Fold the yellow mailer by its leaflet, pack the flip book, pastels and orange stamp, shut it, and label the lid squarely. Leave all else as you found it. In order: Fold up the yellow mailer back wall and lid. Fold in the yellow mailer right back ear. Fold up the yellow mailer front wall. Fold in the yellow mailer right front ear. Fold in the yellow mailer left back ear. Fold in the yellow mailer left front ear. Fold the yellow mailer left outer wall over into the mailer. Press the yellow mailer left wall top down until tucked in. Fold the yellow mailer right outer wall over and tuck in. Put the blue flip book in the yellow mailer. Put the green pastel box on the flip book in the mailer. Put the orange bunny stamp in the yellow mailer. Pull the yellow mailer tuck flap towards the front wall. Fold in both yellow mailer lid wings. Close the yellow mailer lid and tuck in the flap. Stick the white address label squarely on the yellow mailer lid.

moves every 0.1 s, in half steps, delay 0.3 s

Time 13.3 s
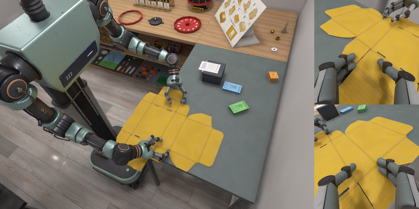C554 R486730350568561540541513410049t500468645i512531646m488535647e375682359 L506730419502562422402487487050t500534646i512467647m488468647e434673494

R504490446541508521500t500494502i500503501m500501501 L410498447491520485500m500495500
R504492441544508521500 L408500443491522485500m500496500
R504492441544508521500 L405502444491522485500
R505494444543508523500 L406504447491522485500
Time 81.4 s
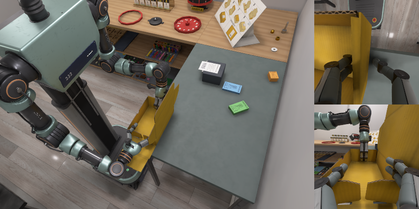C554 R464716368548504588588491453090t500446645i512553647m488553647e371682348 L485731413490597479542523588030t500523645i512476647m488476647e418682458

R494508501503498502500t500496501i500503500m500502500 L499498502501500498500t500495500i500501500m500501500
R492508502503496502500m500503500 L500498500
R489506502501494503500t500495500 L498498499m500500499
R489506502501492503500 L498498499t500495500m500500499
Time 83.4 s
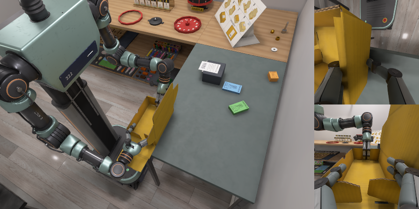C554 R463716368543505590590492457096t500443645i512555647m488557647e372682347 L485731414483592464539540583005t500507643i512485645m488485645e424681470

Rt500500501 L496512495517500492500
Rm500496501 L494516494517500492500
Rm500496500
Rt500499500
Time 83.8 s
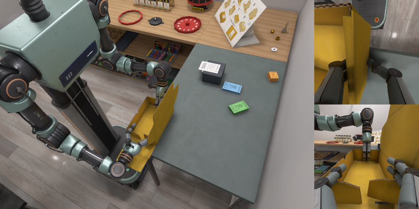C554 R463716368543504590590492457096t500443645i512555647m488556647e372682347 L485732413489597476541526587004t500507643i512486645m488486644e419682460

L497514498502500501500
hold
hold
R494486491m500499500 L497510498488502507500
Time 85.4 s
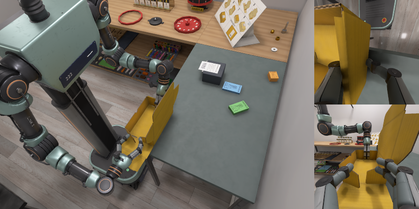C554 R454710351543504590590493457048t500462646i512529647m488525647e364680334 L484732413482592464540540582004t500505642i512485646m488484646e423681469

R495498504t500505499i500495499m500495499 L496498500
Rt500513495i500486496m500488496
Rt500503499i500498499m500498499
Rt500510497i500495498m500495498 L499498502
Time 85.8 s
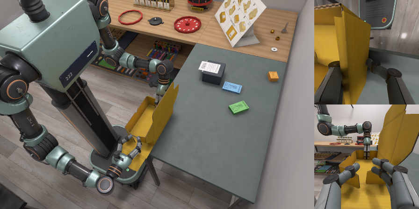C554 R454710351543504590590493457025t500477646i512520647m488518647e363680334 L484731413482592464540540582004t500505642i512485646m488484645e423681469

Rt500498502i500505502m500506502
Rt500500501i500500501m500501501
Rt500496502i500504502m500505502 L500498500
L501498498t500485492 B499501500
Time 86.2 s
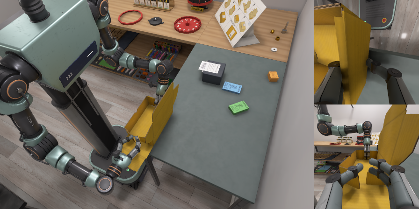C554 R454710352543504590590493457010t500485643i512513645m488511645e363680334 L484731413482592464540540582004t500506642i512485646m488484645e423681469

L502498497 B498502499
L502498497 B496502499
L503498495 B495502499
L503498492 B495503499
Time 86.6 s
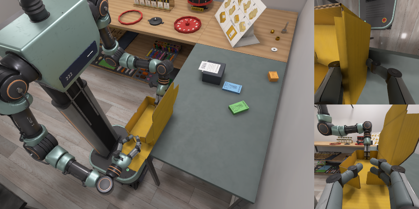C554 R454710352543504590590493457017t500482645i512516647m488516646e363680334 L484731413482592464540540582004t500506642i512485646m488484645e423681469

L504498490 B495504499
L506498490499498502500 B494505499
L508498488 B493505498
L508498488 B492505498
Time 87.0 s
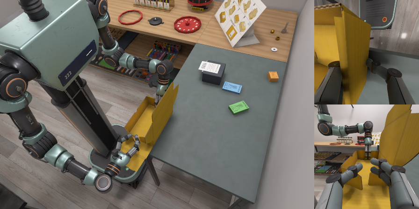C554 R452710354544504590590493457018t500482645i512517647m488516647e361680336 L484731413482592464541540582004t500506642i512485646m488484645e423682469

L509498487498500499500t500486493 B491506498
L510498485 B491507498
L511498483 B490507498
R499498502 L511498483500498500500 B489507498
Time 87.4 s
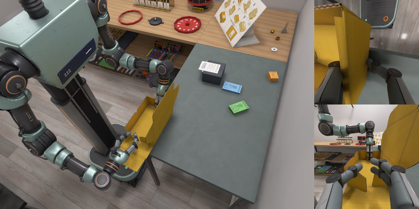C554 R450710356544504590590493456018t500482645i512517647m488516647e359680339 L484731413482591464540541582004t500506642i512485646m488484645e423682468

L512498481 B489507497
L512498481 B489508497
L513498480 B488508497
L514498478498498499500 B487509497
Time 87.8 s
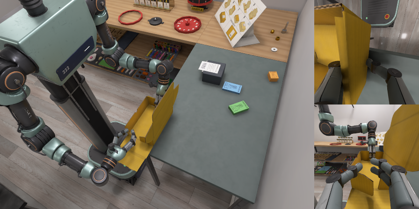C554 R447710361545504589589493456018t500482645i512517647m488516647e356680344 L484731413482592464540540582004t500506643i512485646m488484645e423682469

L513498480 B487509497
L514496478 B487509497
L517498477499498502500 B487509497
L515498476 B486509497
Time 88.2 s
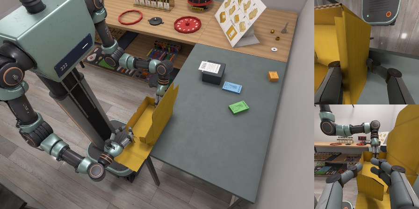C554 R443710366546504589589493455018t500482645i512517647m488516647e352679350 L484732412482592464540540582004t500506643i512485646m488484645e423682469

L515498476 B486510497
L515498476498498499500 B485510497
L515498476 B485510497
L516496479 B486509497
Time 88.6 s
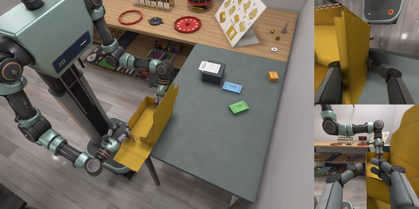C554 R439710371546504588588493454018t500482645i512517647m488516647e348679356 L484732412482591464540541582004t500506643i512485646m488484645e423681470

L515496476 B486510497
L516498475500498500500 B486510497
L515498476 B486510497
L517498477498498499500 B486509496
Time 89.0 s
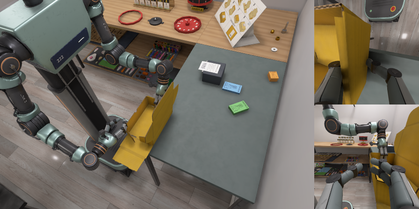C554 R435710377547504588588493453018t500482645i512517647m488516647e343679363 L483731413482591463540541582004t500506643i512485646m488484645e424680471

L514498478 B487509497
L514498478 B487509497
L514496478500498500500 B487509497
L515498481 B487508497
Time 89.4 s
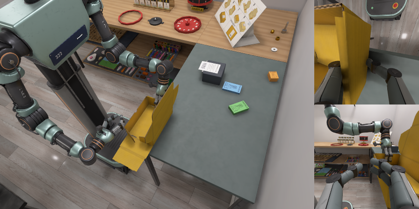C554 R431710383548504588588493452018t500482645i512517647m488516647e339679370 L484732413482591463540541582004t500506643i512485646m488484645e424678473

L513498480 B488508497
L512496481t500487494i500517492m500516493 B488508497
L512496481498498499500 B489508498
L512498481 B489508498
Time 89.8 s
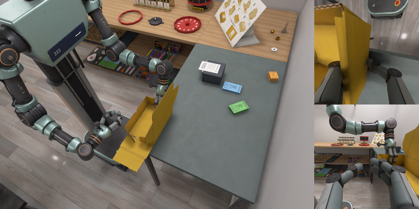C554 R427710388549504587587493451018t500482645i512517647m488516647e335679376 L483732413482592464540540582004t500506643i512485646m488484645e425676474

L510498485 B490507498
L511498486 B490507497
L510498488 B491506498
L508496488 B492505498
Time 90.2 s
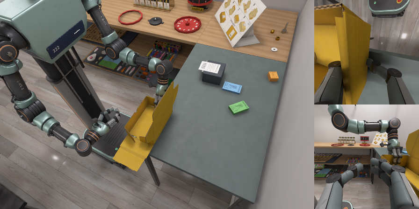C554 R424710393549504587587493451018t500482645i512517647m488516647e332679381 L483731413482591464540540582004t500506643i512485645m488485645e426674476

L508496488500498500500 B493505498
L506498490 B494504498
L505498492 B494504499
L504498493 B495503499
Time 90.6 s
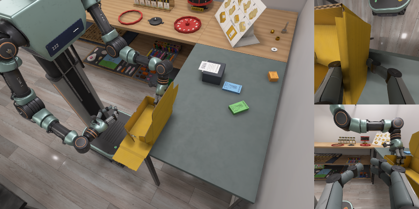C554 R421710397550504586586493450018t500482645i512517647m488516647e329679386 L483731413482591464540540582004t500506643i512485645m488485645e427672477

L504496493 B496503499
L502498497 B497502499
L502498497 B497502500
hold
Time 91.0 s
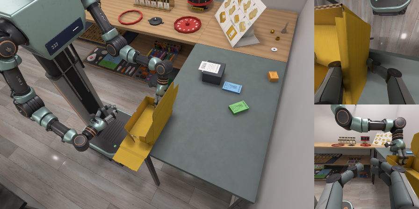C554 R420710399550504586586493450018t500482645i512517647m488516647e328679389 L483732413482592464540540582004t500506643i512485645m488485645e427671478

hold
hold
hold
R539494499482496484500t500497501i500503500m500504500
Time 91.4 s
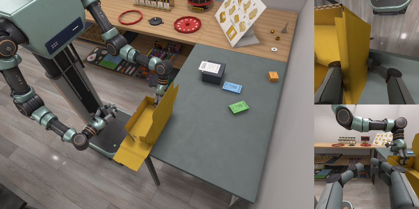C554 R419710400550504586586493450018t500482645i512517647m488516647e327679390 L483731413482592464540540582004t500506643i512485645m488485645e428670478

R579490499464494467500
R598486499458494461500m500503500
R596488498457494463500t500499500
R593488495457492463500
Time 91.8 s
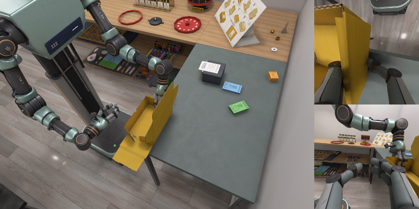C554 R425709400549507587586481452020t500481645i512518647m488518647e330680390 L483731413482592464540540582004t500506643i512485645m488485645e428670478

R595488497455492462500
R591490499457494463500
R593490500458494461500
R591492499457494463500
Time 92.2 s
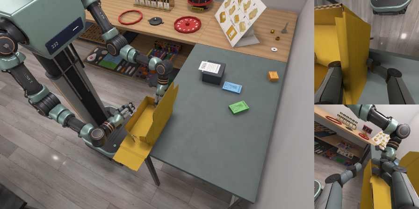C554 R446707399548520585578445469024t500479646i512520647m488520647e349680390 L483732413482592464540540582004t500506643i512485645m488485645e428670478

R593492500455494462500
R590494501457494463500
R592494502458494461500
R593494500458494461500
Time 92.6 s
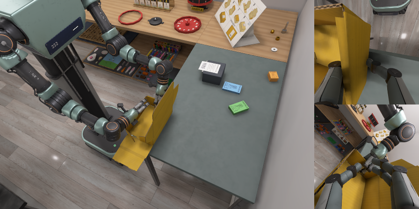C554 R467706398552532580558419494024t500479646i512520647m488520647e366677390 L483732413482592464540540582004t500506643i512485645m488485645e427670478

R585496500461494465500
R551496502474496478500
hold
R497498501
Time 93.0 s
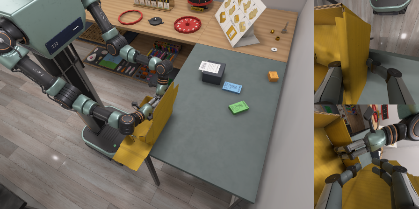C554 R487706398558539572533408523024t500479646i512520647m488520647e381670391 L483732413482592464540540582004t500506643i512485645m488485645e427670478

hold
hold
hold
Lt500487494m500516492
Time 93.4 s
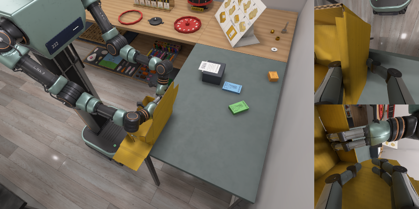C554 R492706399559541569526409531024t500479646i512520647m488520647e386667391 L483731413482592464540540582004t500506643i512485645m488485645e427670478

R500498507 L497496501t500492497i500513494m500512494
R506502520 L495496497t500495498i500511495m500510495
R509506530 L492496495t500496499i500509496m500508496
R511506531 L492494495t500497499i500508496m500507496
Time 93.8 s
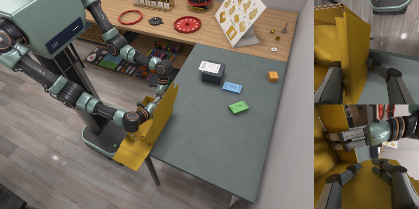C554 R492706399560541569527409531024t500479646i512520647m488520647e386667391 L483732413482592464540540582004t500506643i512485645m488485645e427670478

R508510524 L493494496t500497499i500507497m500506497
R505514515 Lt500498499i500506497m500505497
R498514506 Lt500498500i500505498m500504498
Lt500498500
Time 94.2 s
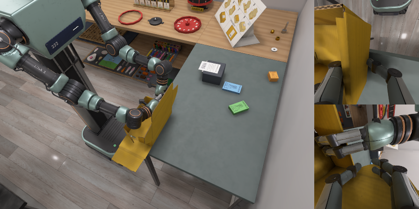C554 R494708404560541569527409531024t500479646i512520647m488520647e387666394 L482731412482592464540540582006t500507644i512485645m488484645e427670478

Rt500499500 Lt500498500m500504498
Rt500498500 Li500505498m500503498
Li500504498
R497504501 Lt500498499m500503499
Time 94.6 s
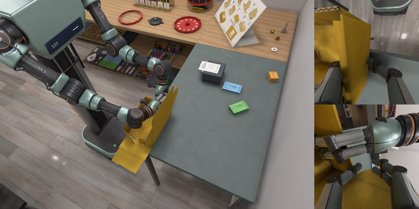C554 R495710405560541569527409531023t500480645i512520647m488520647e388665394 L482731411482592464540540582007t500508644i512485646m488484645e426670477

R497512501t500497501
R497520501 Lt500497499i500506498m500504499
R497526501t500493502
R497530501t500489503
R497534501t500484505
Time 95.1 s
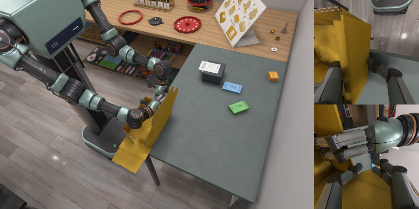C554 R495711405560541569526409531020t500483644i512520647m488520647e388665394 L482731412482592464540540582008t500509644i512485646m488483645e426670477

R497532501t500479507 L499500502499500502500
Rt500474509
R497522501t500469509 L500498500
Rt500466510
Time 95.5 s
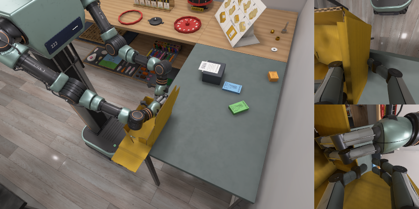C554 R495714405560540569526408530009t500494639i512520647m488520647e390663392 L482731412483592464540540582007t500509644i512486646m488484645e427670477

Rt500462509 Lt500495498
Rt500460509 Lt500494498
Rt500458508
R491514499t500456507 Lt500488495i500508497m500506498
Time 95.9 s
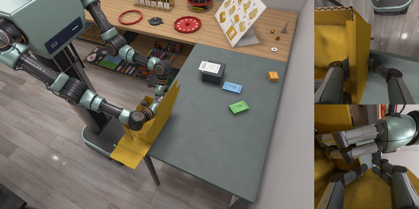C554 R495714405560540569526408531009t500493640i512520647m488520647e391663392 L482731412482591463540541582007t500510645i512486645m488485645e427670478

R491502499t500454506 Lt500480489i500514494m500512495
R491492499t500455505 Lt500478487i500516492m500514494
R493486500 Lt500478487i500517492m500514494
R493482500 Lt500479488m500515494
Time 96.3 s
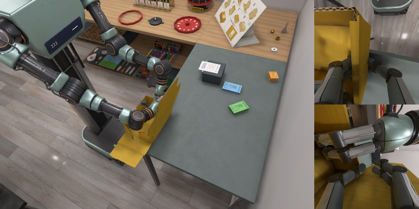C554 R495713406560539570525408530015t500488642i512520647m488520647e391663392 L482731412482591463540541582006t500509645i512487645m488486644e427670478

R492478502t500473501
R480478487t500482500 Li500518492
R461482461t500492500
R447486435t500501500 Lt500490495i500510496m500509497
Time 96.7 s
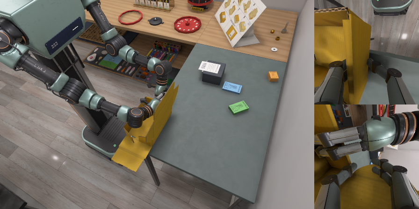C554 R495707405560540569526408531037t500466648i512520647m488520647e388665394 L482731412482591464540541582005t500507644i512486645m488485645e427670478

R445484427t500520499 Lt500501500i500501500m500501500
R443484423t500525498 Lt500502500i500499500m500499500
R441484425t500521497 Lt500503500i500497500m500497500
R443482423t500512498 Lt500503500i500496500m500496500
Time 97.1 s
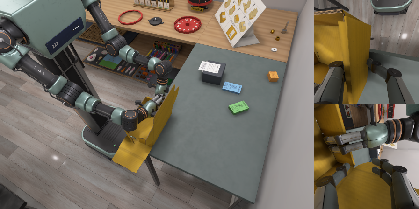C554 R489704397560541569527409531051t500452648i512520647m488520647e382669391 L482731412482591464540541582005t500507644i512486646m488485645e426670477

R444480424 Lt500512501i500492500m500491500
R445478422 L500488504t500517501i500488500m500488500
R447476423 L502466508i500492501m500492501
R458480443 L502454511493500503500i500496500m500497500
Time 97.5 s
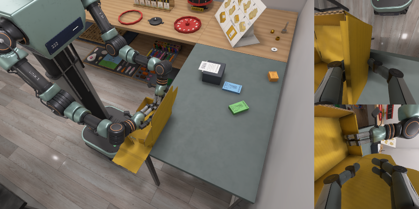C554 R477700380560541569527409531026t500477646i512520647m488520647e374671381 L482731411482591463540541582012t500511644i512483646m488482646e426670478

R480488475 L501458510479500510500m500501500
L500466507466500516500m500501500
L504472505458500521500
L515482510461500520500
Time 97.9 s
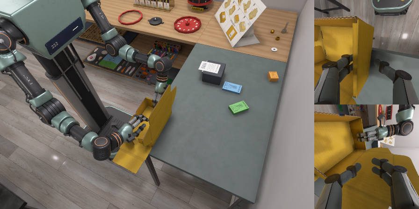C554 R466696364560541569527409531024t500479646i512520647m488520647e366669370 L482725412481591462540542581038t500527645i512473647m488472646e426671479

L528492520469500516500
L528496520480500509500
L512498510
R497498501 L501498503
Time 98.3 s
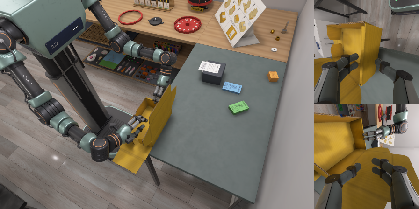C554 R466695364560541569527409531024t500479646i512520647m488520647e366669369 L483719413470574440532567567038t500528645i512473646m488473646e432672488

hold
hold
hold
R480518490512508515500t500503500i500497500m500497500 L473480516
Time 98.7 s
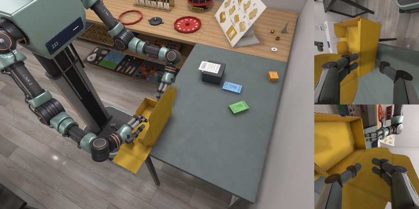C554 R466696364560541569527409531024t500479646i512520647m488520647e366669369 L487719416468567433529574560038t500528645i512473646m488473646e436671492

R462536481526516531500t500504499i500497499m500497499 L447460530
R451542476530518538500t500502500i500498500m500498500 L436452537
R454538475528518537500t500504499i500497499m500497499 L441454533
R457542475528518537500t500499500i500501500m500501500 L463470521499500502500
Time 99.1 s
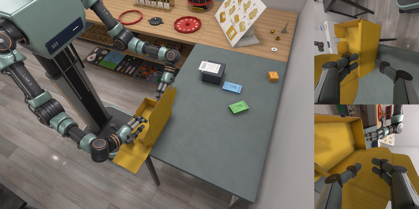C554 R465697363559541569531409527023t500479646i512519647m488520647e365669369 L486717417468567433529574560038t500528645i512473646m488473646e434672493

R460542477528518537500t500499500i500500501m500500501 L487490509
R464538479528518537500t500499501i500500501m500500501
R464538479530518538500
R466532483530518536500
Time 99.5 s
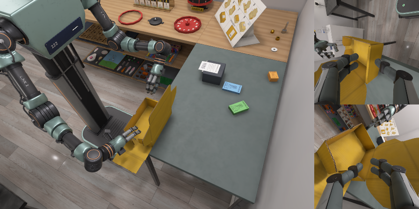C554 R455707357557542571558419501017t500483645i512517646m488517646e361669366 L474708423468567433529574561038t500528645i512473646m488473646e423678501

R466528486530518536500
R469528489528520537500
R473526490528518537500
R475526491528518537500
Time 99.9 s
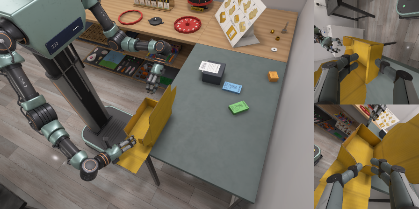C554 R448715352555542572576440476018t500482646i512517647m488517647e360667363 L474709423468567433529574561038t500528645i512473646m488473646e424678501

R477522492527518536500
R474522493528518537500
R475520494526518533500
R485512498517512522500
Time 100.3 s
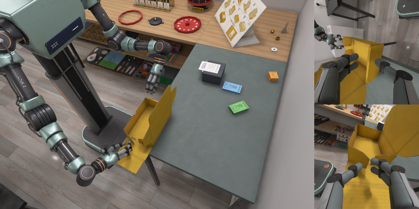C554 R442721349554541574584471455018t500482646i512517647m488517647e361665360 L474709423468567433529574560038t500528645i512473646m488473646e424678501

hold
R499498502
L499498502
hold
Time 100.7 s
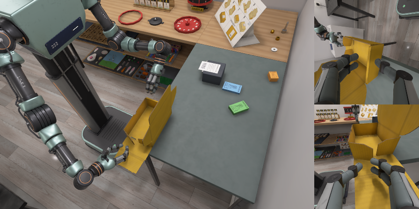C554 R437726348553540575581500442018t500482646i512517647m488517647e362663358 L474709423468567433529574560038t500528645i512473646m488473646e424678501

hold
hold
R498496503
hold
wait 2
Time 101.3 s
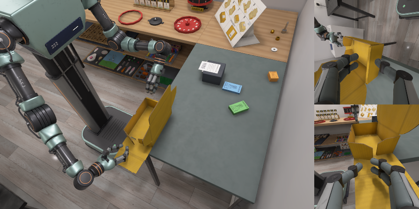C554 R437726347553540575581500442018t500482646i512517647m488517647e363663358 L474709423468567433529574560038t500528645i512473646m488473646e424678501

B504499502
B515494508
B530488516
B542484521
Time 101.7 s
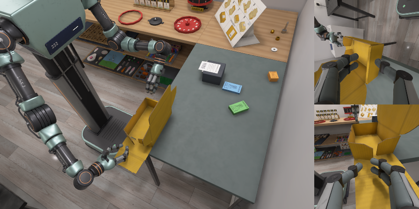C554 R437726348553540575581500442018t500482646i512517647m488517647e363663358 L474709423468567433529574560038t500528645i512473646m488473646e424678501

B546483523
B543484522
B532488517
B518493510
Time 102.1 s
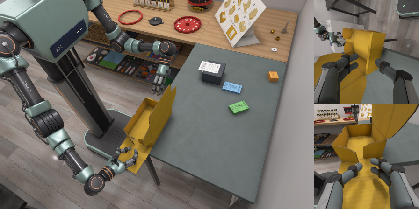C554 R452725341549541577584500446018t500482646i512517647m488517647e375663350 L485708418471567432526574562038t500528645i512473646m488473646e430678494

hold
hold
hold
hold
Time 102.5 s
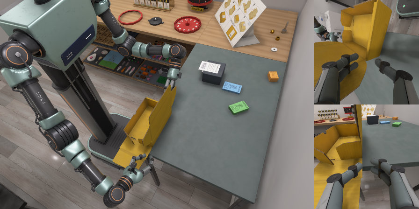C554 R467727334545540579587501450018t500482646i512517647m488517647e390664339 L497709413474567431523574563038t500528645i512473646m488473646e438678486

R508502498
hold
hold
hold
